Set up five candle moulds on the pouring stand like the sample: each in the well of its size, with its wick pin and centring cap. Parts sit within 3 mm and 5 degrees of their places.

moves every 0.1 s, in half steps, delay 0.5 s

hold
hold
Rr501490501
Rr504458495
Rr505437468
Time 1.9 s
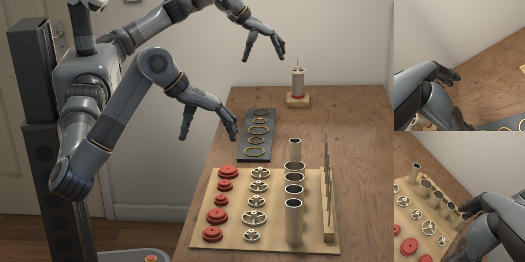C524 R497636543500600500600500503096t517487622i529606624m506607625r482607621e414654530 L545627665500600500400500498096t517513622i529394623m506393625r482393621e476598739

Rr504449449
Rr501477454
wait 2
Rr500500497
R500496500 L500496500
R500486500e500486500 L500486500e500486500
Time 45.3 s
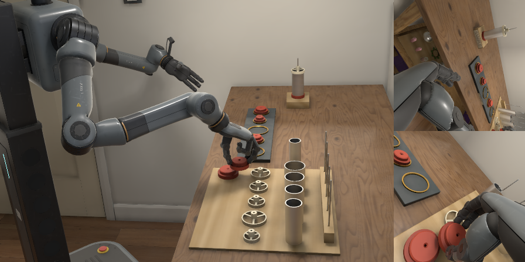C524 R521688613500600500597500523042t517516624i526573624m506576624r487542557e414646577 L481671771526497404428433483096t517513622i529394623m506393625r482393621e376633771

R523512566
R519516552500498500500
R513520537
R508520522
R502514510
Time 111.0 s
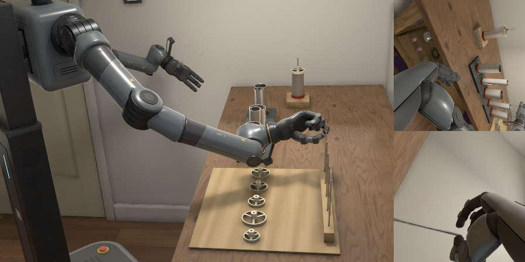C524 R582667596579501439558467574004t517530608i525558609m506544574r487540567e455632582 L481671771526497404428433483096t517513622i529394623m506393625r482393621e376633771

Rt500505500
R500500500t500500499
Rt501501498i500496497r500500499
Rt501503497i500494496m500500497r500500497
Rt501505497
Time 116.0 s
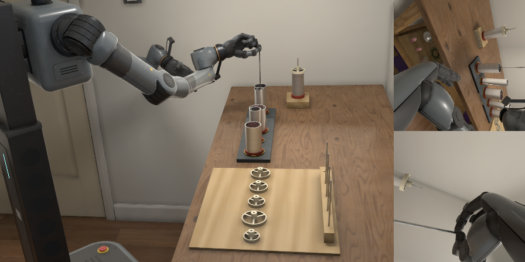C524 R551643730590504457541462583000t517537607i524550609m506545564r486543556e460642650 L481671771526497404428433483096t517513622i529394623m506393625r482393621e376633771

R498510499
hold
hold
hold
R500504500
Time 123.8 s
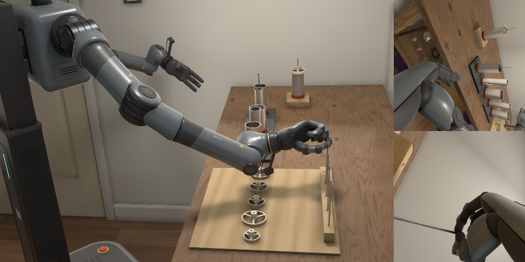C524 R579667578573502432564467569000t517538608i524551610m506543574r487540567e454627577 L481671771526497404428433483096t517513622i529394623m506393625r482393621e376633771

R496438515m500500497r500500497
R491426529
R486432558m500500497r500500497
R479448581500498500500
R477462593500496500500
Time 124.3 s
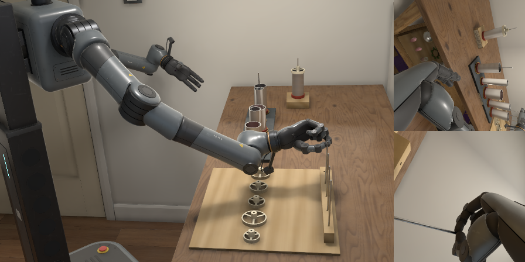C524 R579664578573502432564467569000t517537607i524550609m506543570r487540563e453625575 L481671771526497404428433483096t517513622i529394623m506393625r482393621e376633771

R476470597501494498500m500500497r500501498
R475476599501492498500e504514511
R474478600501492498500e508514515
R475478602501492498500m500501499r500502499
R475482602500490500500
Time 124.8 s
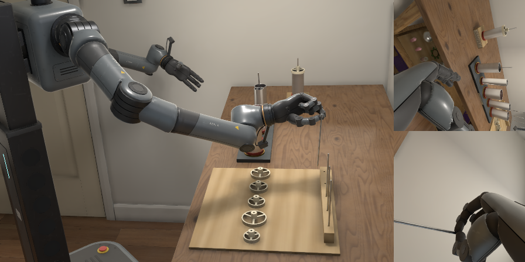C524 R576648592574502433564467570000t517538608i524550610m506544566r487540558e449624571 L481671771526497404428433483096t517513622i529394623m506393625r482393621e376633771

R474484600501490498500
R474484600501490498500
R475482599501490498500
R475482602500490500500e521520538
R475484602500490500500e522518542
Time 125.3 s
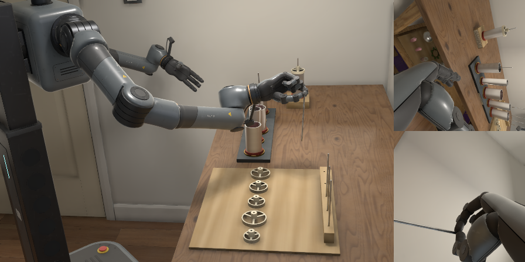C524 R569642620579503439558466574000t517538608i524550610m506544563r486542556e451629576 L481671771526497404428433483096t517513622i529394623m506393625r482393621e376633771

R475484599501490498500e520520545
R474482600503490500500e519522549
R474482600503490500500
R474482600501490498500
R474484600500492500500
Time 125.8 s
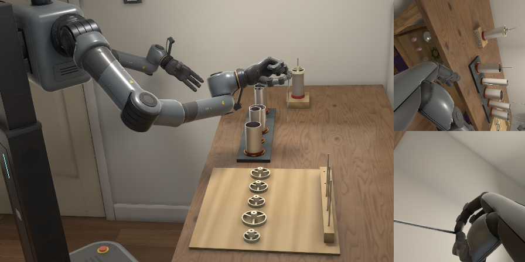C524 R562637648584502446551465578000t517538608i524550610m506544563r486543556e455635586 L481671771526497404428433483096t517513622i529394623m506393625r482393621e376633771

R475484602500494500500
R475482599500494500500
R477484590
R479486581502496501500e514502564
R482488571e512498557
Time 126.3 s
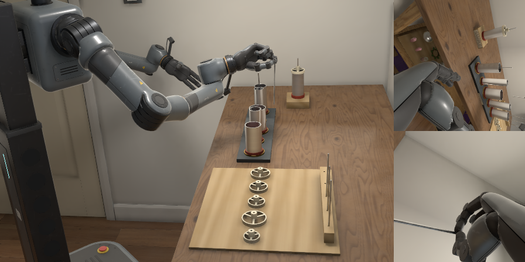C524 R555632676589502454544463582000t517538608i524550610m506544563r486543556e460641602 L481671771526497404428433483096t517513622i529394623m506393625r482393621e376633771

R486490558e508498550
R489492545
R492494532
R496498515
R499498504
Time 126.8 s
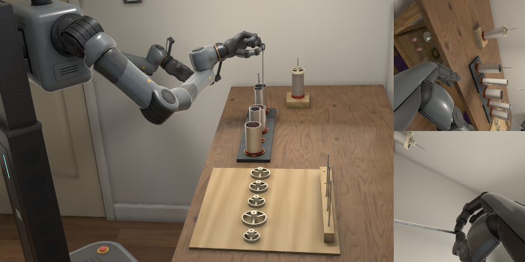C524 R549628701590503457541463583000t517538608i524550610m506544563r486543556e464643620 L481671771526497404428433483096t517513622i529394623m506393625r482393621e376633771

hold
hold
R500514497501500496500
R501530496501500493500
R501552496
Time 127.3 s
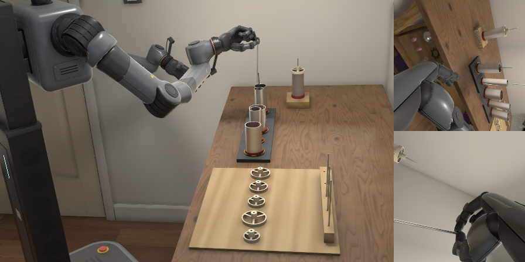C524 R547627710590503457541463584000t517538608i524550610m506544563r486543556e465643627 L481671771526497404428433483096t517513622i529394623m506393625r482393621e376633771

R500566500t502504498i499493495
R500574500
R500576500
R500576500
R500570500
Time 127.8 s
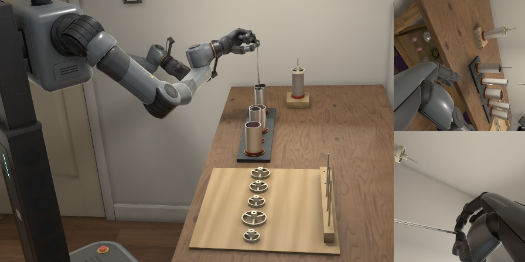C524 R547631709590500457540461583000t517538608i524550610m506544563r486543556e464644626 L481671771526497404428433483096t517513622i529394623m506393625r482393621e376633771

R498550499
R498528499500500500500
R500512500
R500502500
hold
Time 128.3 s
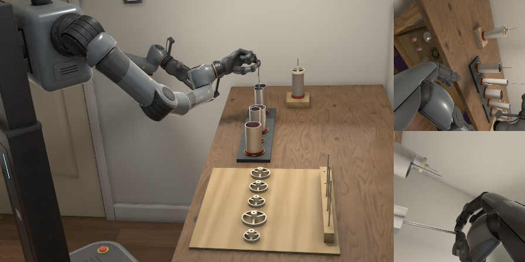C524 R547651709590500457540461583000t517537607i524550609m506544563r486543556e461646628 L481671771526497404428433483096t517513622i529394623m506393625r482393621e376633771

hold
R499504502
R497508503
R499512502
R500516500
R500520500
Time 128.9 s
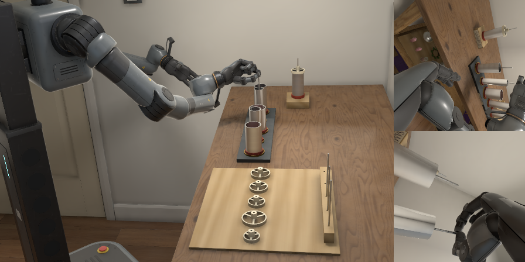C524 R547657709590500457540461583000t517537607i524550609m506544563r486543556e460647629 L481671771526497404428433483096t517513622i529394623m506393625r482393621e376633771

R500520500
R500516500
R498512499
R497506500
hold
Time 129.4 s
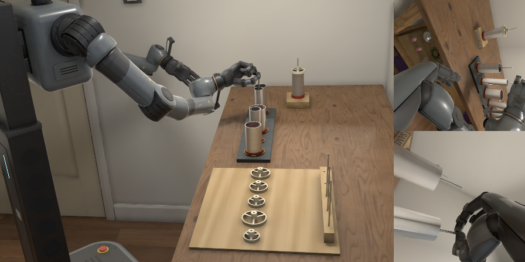C524 R547660710590500457540461583000t517537607i524550609m506544563r486543556e460647630 L481671771526497404428433483096t517513622i529394623m506393625r482393621e376633771

R500500500
hold
Rt502504499i500494496
Rt501501500i500498499
R500498500t500499500i500501500
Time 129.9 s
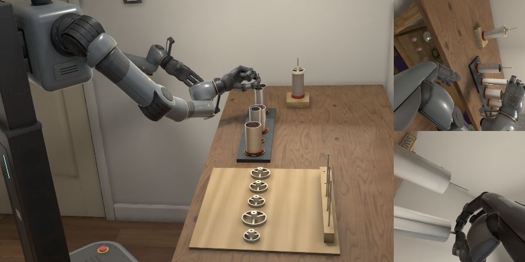C524 R547664710590500457540461583000t517537607i524550609m506544563r486543556e459647631 L481671771526497404428433483096t517513622i529394623m506393625r482393621e376633771

R500496500t500498500
Rt500498500i500502500
R500498500t500496500i501507500m500500502r500499502
R497498500t500491501i501512500m500500506r500498506
R484494507t500488501i501514500m500498507r500497506
R468486510t500492501m500499507r500498506
R463464495t501498499m500500506r500500505
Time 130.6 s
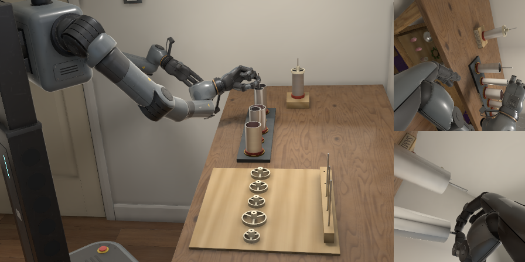C524 R547663710590500457540461583000t517536608i524551610m506544563r486543556e460647631 L481671771526497404428433483096t517513622i529394623m506393625r482393621e376633771

R465446471r500500504
R470458436501504498500i500501499e493502427
R477484406501506498500
R489502395498506499500
R500506393497508500500
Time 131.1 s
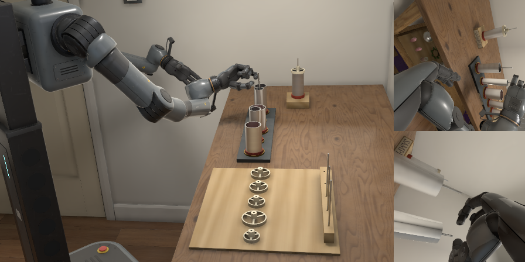C524 R541659710590500457540462583014t517525608i526567610m506543572r487540564e458649629 L481672771526497404428433483096t517513622i529394623m506393625r482393621e376633771

R510506394499510502500
R514506395500510500500
R518506393500510500500
R522506396500512500500
R523506394497512500500
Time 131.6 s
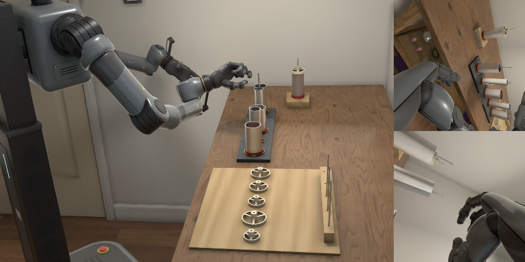C524 R536654686589501454543462582013t518526607i526567609m506544574r487540566e454648606 L481671771526497404428433483096t517513622i529394623m506393625r482393621e376633771

R522506396497512500500e489466444
R522506396499512502500
R522506396499512502500
R522506396499512502500
R520506397499512502500
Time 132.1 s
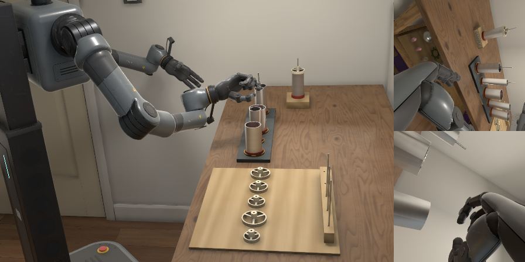C524 R541656658584501446551463578013t518526607i526567609m506544574r487540566e449642588 L481671771526497404428433483096t517513622i529394623m506393625r482393621e376633771

R520506397499512502500
R522506396499512502500e490464468
R522506396500512500500e493464471
R522506396500512500500
R523506397499510502500
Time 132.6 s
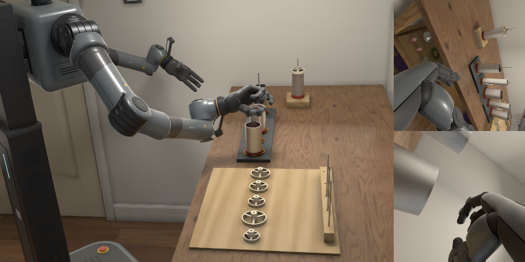C524 R547658629578502437559465572013t518526607i526567609m506544574r487540566e445632575 L481671771526497404428433483096t517513622i529394623m506393625r482393621e376633771

R526504397499508502500
R530504398499508502500
R532506402499506502500
R538506410500504500500
R542506421500504500500
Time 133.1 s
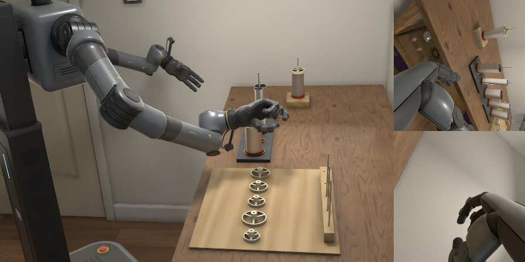C524 R553660600571502430567466566013t518526607i526567609m506544574r487540566e443623567 L481671771526497404428433483096t517513622i529394623m506393625r482393621e376633771

R544506435
R539508449
R529514465
R518518478
R508512491
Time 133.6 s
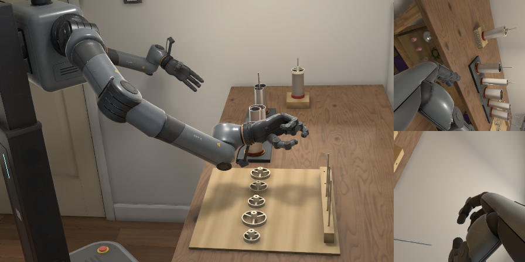C524 R563661574567502426570467563013t518526607i526567609m506544574r487540566e444619566 L481671771526497404428433483096t517513622i529394623m506393625r482393621e376633771

R503504497
R500500500
hold
hold
hold
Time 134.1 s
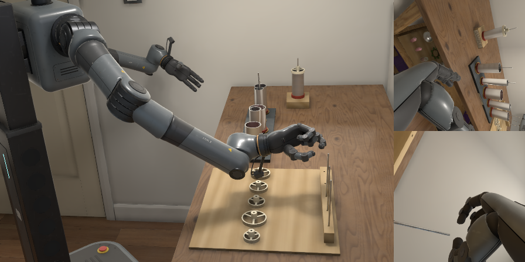C524 R570665565567502426570467563013t518526607i526567609m506544574r487540566e449621569 L481671771526497404428433483096t517513622i529394623m506393625r482393621e376633771

R511506493t500505500i500496500
R521512487
R524512484i500495500
R521508484i500495500
R514504486i500495500
R508500491t500501500i500495500
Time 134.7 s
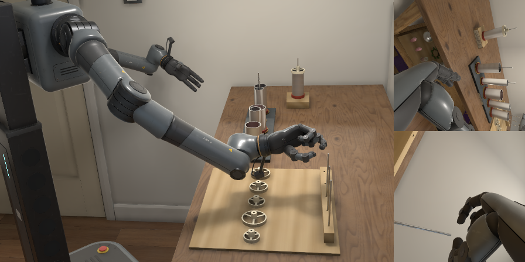C524 R571665565567502426571467563013t518526607i526567609m506544574r487540566e449622570 L481671771526497404428433483096t517513622i529394623m506393625r482393621e376633771

Rt500502500i500495500
Rt500503500i500495500
Rt500504500i500495500
Rt500504500i500495500
Rt500504500
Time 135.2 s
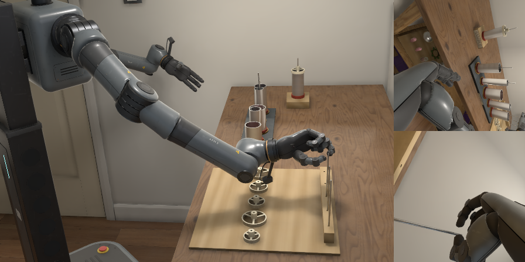C524 R576667561567502426571467563004t518531607i525559609m506544574r487540566e453624574 L481671771526497404428433483096t517513622i529394623m506393625r482393621e376633771

Rt500504500
R501500498t500504500
Rt500500499i500498499
Rt500502498i500496497m500500498r500500498
Rt500503497i499494496m500500497r500500497
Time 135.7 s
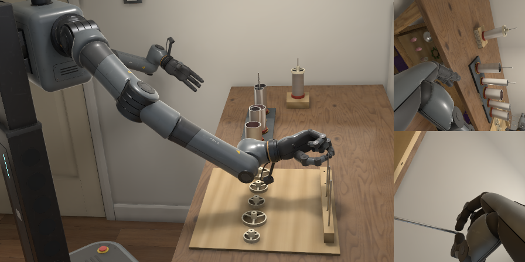C524 R576667561567502426571467563000t518535608i524552609m506544574r487540566e453624574 L481671771526497404428433483096t517513622i529394623m506393625r482393621e376633771

R499496502m500500497
R500478500t501504498m500500497r500500497
R500456500m500500497r500500497
R503438513m500500497r500500497
R506430531m500500497r500500497e497462479
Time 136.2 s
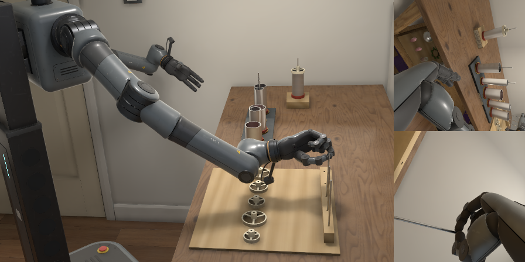C524 R576667561567502426571467563000t517537607i524551609m506544573r487540565e453624574 L481671771526497404428433483096t517513622i529394623m506393625r482393621e376633771

R513442560500498500500
R517466587500496500500m500500497r500501497
R512480601501494498500
R500484604501492498500
R487484603500490497500m500501498r500501499
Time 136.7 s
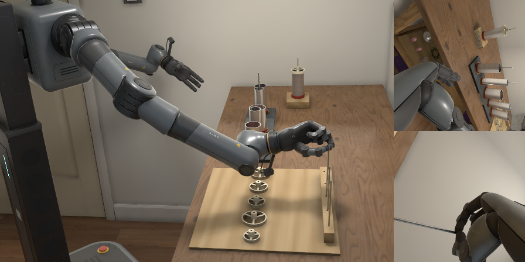C524 R577657563567502426571467563000t517537607i524550609m506544568r487540561e452617569 L481671771526497404428433483096t517513622i529394623m506393625r482393621e376633771

R481484601500490497500
R478486601501488498500
R475486602500488500500
R474486600500488500500e507510511
R472484599501488498500e510510513
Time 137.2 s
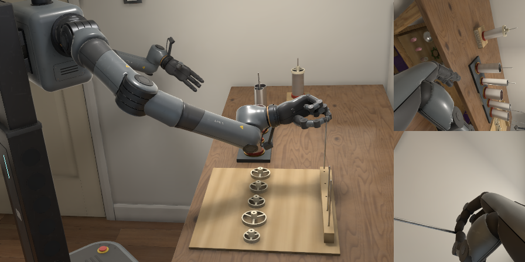C524 R579649587571502429567466566000t517537607i524551609m506544565r487541557e454619572 L481672771526497404428433483096t517513622i529394623m506393625r482393621e376633771

R472484599501486498500e509516518
R472486599501486498500e509520520
R474486600501488498500e512520526
R474486600501488498500
R474484600501488498500
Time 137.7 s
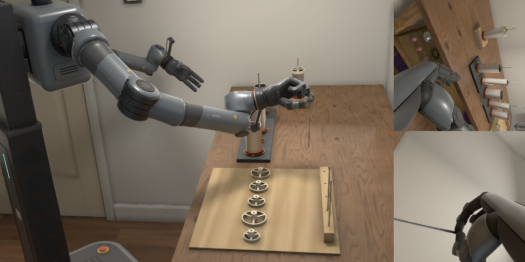C524 R572645615578502437559465573000t517537607i524551609m506545564r487542557e455623575 L481671771526497404428433483096t517513622i529394623m506393625r482393621e376633771

R472486599500488500500
R469484599500488500500
R468486598503490500500
R464486597503490500500e516522547
R460486595500492500500e514520546
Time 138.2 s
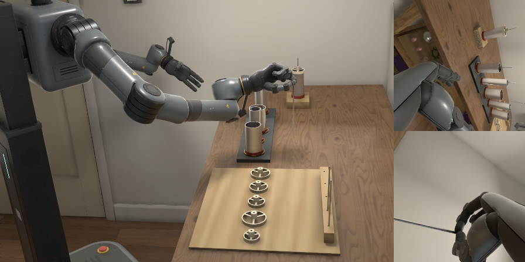C524 R565641643585501447550464579000t517537607i524551609m506545564r487542557e458629583 L481671771526497404428433483096t517513622i529394623m506393625r482393621e376633771

R457486584500494500500e510522545
R451488571e502522541
R454494555500498500500
R459500544
R470508530
